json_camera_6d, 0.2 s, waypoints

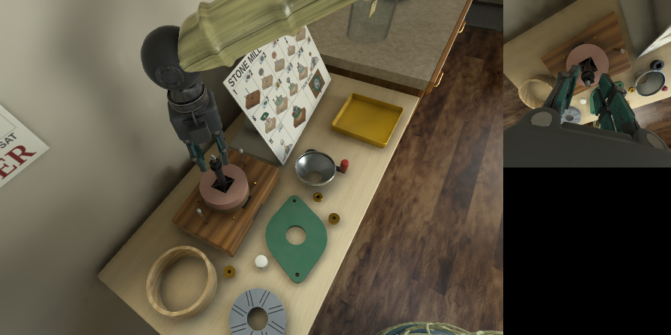R -86 -27 584, 12 56 82, 96 -29 6, 36. Camera 675, -12 -57 -82
{"arm": {"position": [-0.086, -0.027, 0.584], "rotation": [-0.270, -0.778, 0.567, 0.956, -0.288, 0.061], "gripper": 0.036}}

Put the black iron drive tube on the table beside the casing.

{"arm": {"position": [-0.084, -0.019, 0.597], "rotation": [-0.262, -0.780, 0.568, 0.958, -0.281, 0.056], "gripper": 0.036}}
